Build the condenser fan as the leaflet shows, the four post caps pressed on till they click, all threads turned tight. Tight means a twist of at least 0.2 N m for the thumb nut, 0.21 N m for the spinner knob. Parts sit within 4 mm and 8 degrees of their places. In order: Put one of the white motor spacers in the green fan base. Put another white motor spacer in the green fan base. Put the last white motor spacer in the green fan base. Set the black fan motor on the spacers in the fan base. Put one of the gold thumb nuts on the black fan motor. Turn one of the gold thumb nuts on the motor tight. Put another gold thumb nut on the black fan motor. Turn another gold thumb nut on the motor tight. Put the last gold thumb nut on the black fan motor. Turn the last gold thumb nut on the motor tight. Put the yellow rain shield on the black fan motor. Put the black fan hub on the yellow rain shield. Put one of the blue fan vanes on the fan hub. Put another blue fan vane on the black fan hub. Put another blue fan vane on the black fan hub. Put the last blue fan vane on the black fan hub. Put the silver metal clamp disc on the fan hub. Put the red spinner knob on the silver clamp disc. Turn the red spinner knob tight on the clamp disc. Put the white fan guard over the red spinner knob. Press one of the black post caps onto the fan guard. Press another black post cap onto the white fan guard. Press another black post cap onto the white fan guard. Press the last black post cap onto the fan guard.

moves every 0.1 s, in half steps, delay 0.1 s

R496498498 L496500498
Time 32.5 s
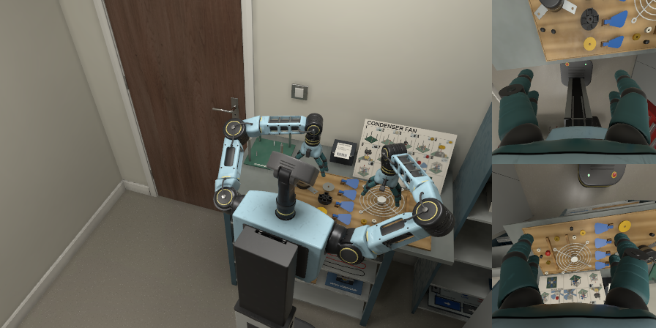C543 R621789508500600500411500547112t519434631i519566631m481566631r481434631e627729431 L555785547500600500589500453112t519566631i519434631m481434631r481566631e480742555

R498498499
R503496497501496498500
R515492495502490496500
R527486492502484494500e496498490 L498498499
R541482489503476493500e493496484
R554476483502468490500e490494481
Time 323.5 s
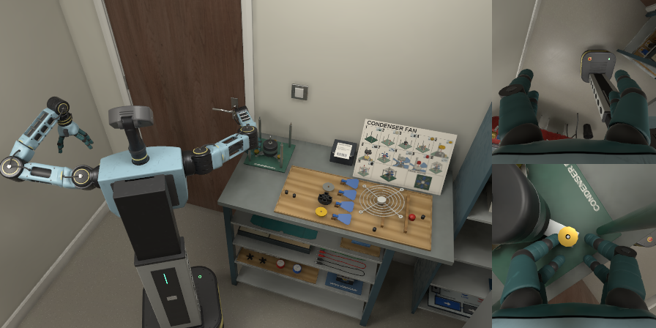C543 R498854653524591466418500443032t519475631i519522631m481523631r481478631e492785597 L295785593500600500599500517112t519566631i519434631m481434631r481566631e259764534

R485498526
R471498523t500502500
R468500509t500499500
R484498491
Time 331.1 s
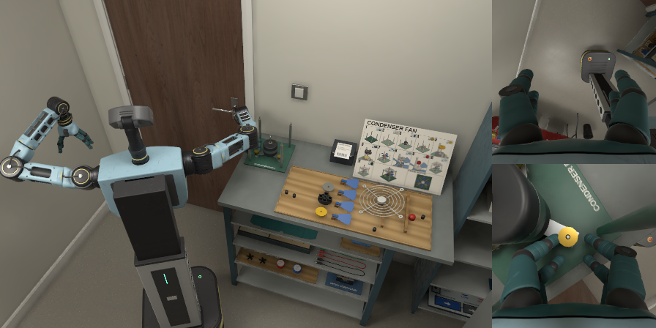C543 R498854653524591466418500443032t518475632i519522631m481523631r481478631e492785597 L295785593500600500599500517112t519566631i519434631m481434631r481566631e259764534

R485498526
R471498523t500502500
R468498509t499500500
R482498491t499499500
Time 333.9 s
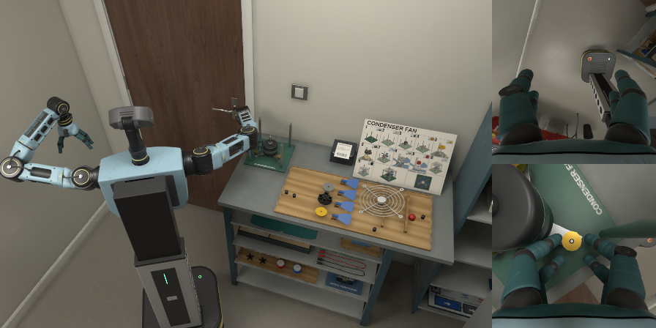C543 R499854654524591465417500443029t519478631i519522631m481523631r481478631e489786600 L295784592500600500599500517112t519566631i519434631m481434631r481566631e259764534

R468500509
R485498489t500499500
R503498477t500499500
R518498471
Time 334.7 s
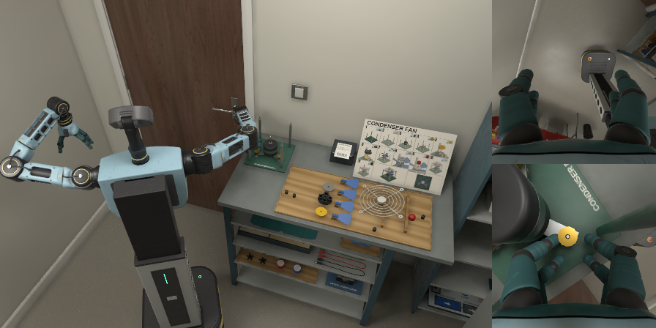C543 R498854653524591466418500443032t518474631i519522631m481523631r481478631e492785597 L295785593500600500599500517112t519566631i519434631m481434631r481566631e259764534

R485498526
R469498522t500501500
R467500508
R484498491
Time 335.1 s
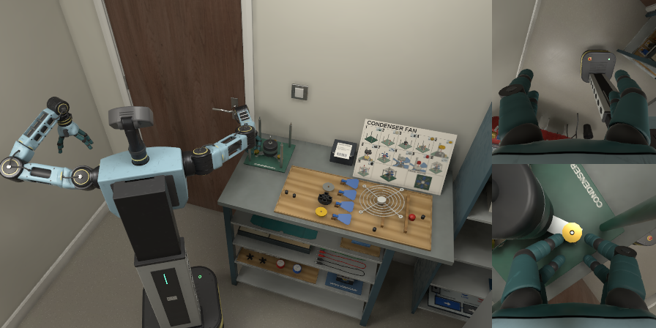C543 R496854656524591465417500444028t519478631i519522631m481523631r481478631e488786601 L294785593500600500599500517112t519566631i519434631m481434631r481566631e259764534

R505498478
R520498472
R527500470
R525500480
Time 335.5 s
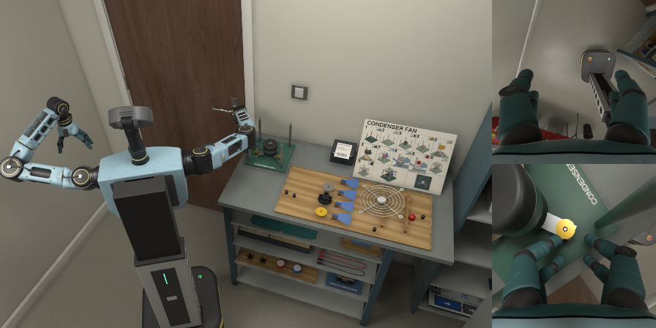C543 R496854654524591466418500443032t518475631i519522631m481523631r481478631e491785598 L294785593500600500599500517112t519566631i519434631m481434631r481566631e259764534

R519498497
R502498516t501504499
R485498526t501504499
R469500522t500501500
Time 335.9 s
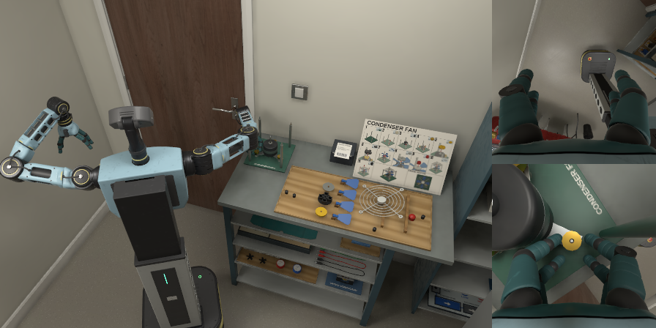C543 R499854654524591465418500443029t519478631i519522631m481523631r481478631e489786600 L295784592500600500599500517112t519566631i519434631m481434631r481566631e259764534

R468498509
R484498491
R503498477t500499500
R518498471
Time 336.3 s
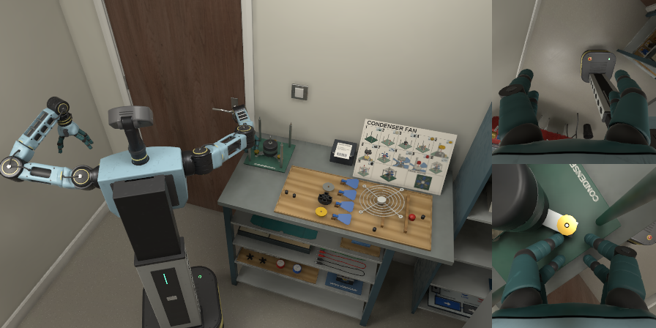C543 R494854656524591465418500443028t519478631i519522631m481523631r481478631e489786600 L294785593500600500599500517112t519566631i519434631m481434631r481566631e259764534

R525500469
R525500480
R519500495t501504499
R505498515t500505499
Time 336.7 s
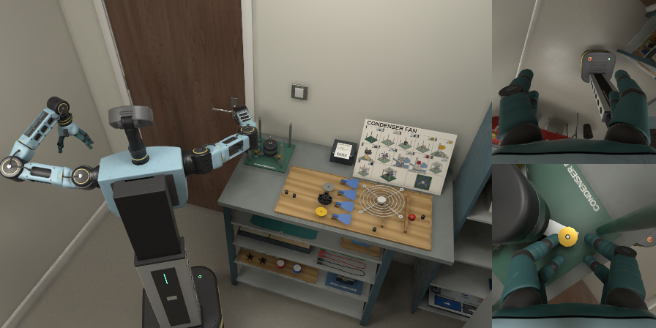C543 R498854653524591466418500443032t519474631i519522631m481523631r481478631e492786597 L295785593500600500599500517112t519566631i519434631m481434631r481566631e259764534

R487498527t500504500
R471498523t500502500
R466498510t500500501
R482498491t500499500
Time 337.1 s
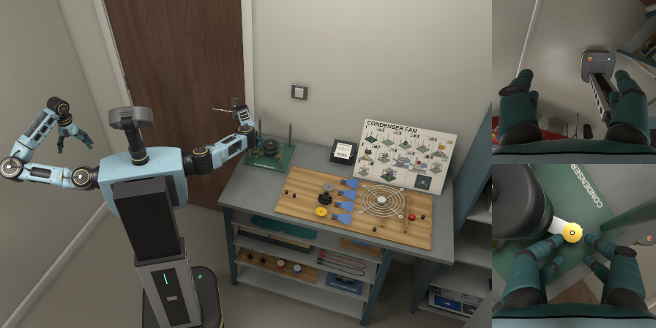C543 R496854656524591465417500444028t519479631i519522631m481523631r481478631e488786601 L294785593500600500599500517112t519566631i519434631m481434631r481566631e259764534

R503498477
R521500470
R527500470
R525500480
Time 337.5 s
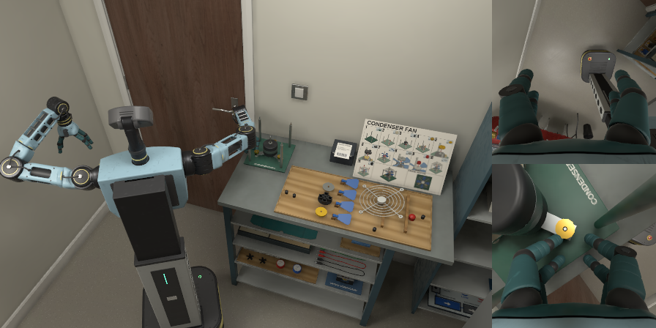C543 R496854654524591466418500443032t518475631i519522631m481523631r481478631e491786598 L294785593500600500599500517112t519566631i519434631m481434631r481566631e259764534

R519500497
R503498514t501504499
R485498526t500504499
R471498523t500501500
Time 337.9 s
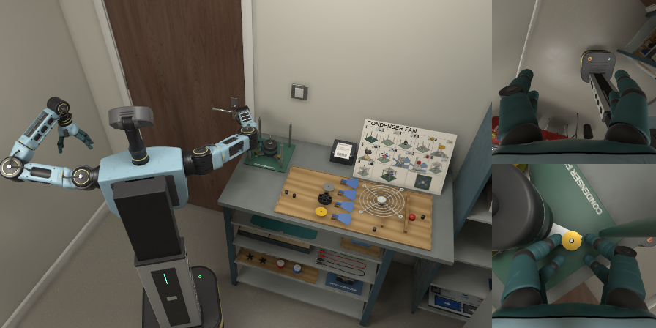C543 R499854654524591465418500443029t519478631i519522631m481523631r481478631e489786599 L295784592500600500599500517112t519566631i519434631m481434631r481566631e259764534

R468500509
R482498491
R503498477t500499500
R518498471
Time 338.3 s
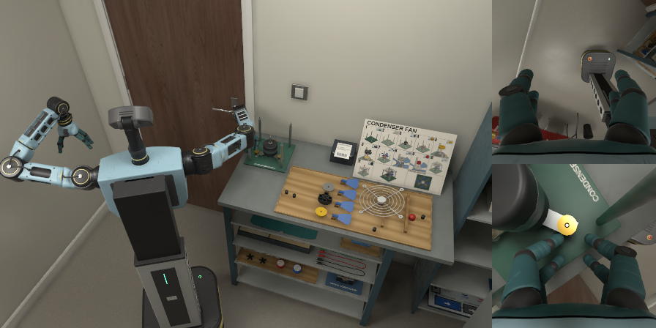C543 R494854656524591465418500443028t519478631i519522631m481523631r481478631e489786600 L294785593500600500599500517112t519566631i519434631m481434631r481566631e259764534

R527500470
R527500481
R519500495t501504500
R503498514t501505500
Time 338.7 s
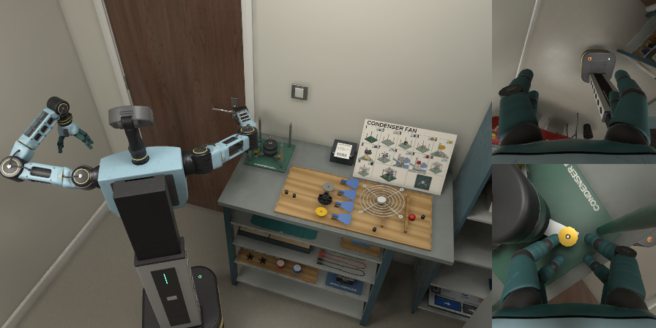C543 R498854653524591466418500443032t518475631i519522631m481523631r481478631e492786597 L295785593500600500599500517112t519566631i519434631m481434631r481566631e259764534

R485498526
R471500523
R468500509t500499500
R482498491
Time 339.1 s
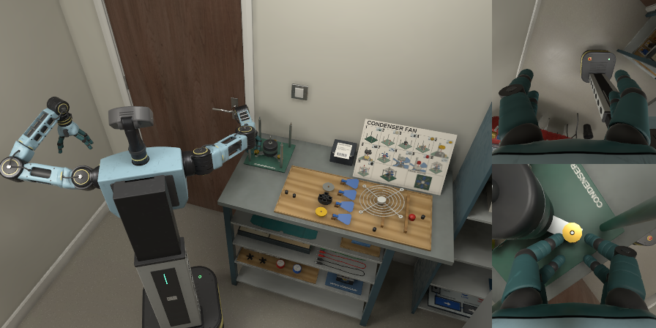C543 R496854656524591465417500444028t519479631i519522631m481523631r481478631e488787601 L294785593500600500599500517112t519566631i519434631m481434631r481566631e259764534

R503498477
R518498471
R527500470
R525500480
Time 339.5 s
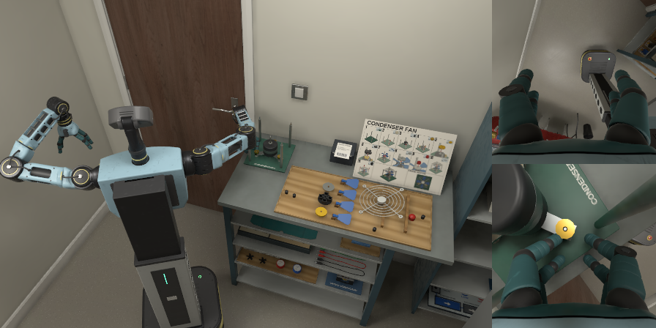C543 R496854654524591466418500443032t518474632i519522631m481523631r481478631e491786598 L294785593500600500599500517112t519566631i519434631m481434631r481566631e259764534

R519500497t500505499
R502498516t500505499
R487498527t500504499
R484498524
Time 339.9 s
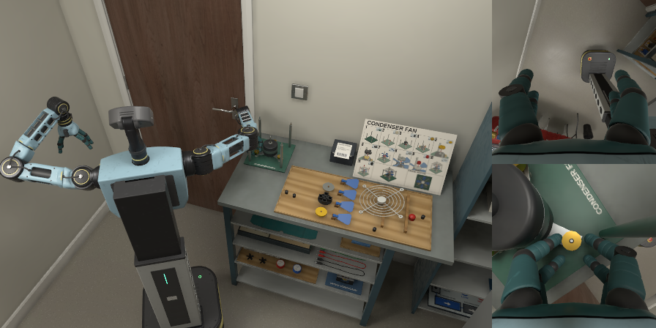C543 R499854654524591465418500443029t519478631i519522631m481523631r481478631e489786599 L295784592500600500599500517112t519566631i519434631m481434631r481566631e259764534

Rt500499500
R497498503
hold
hold
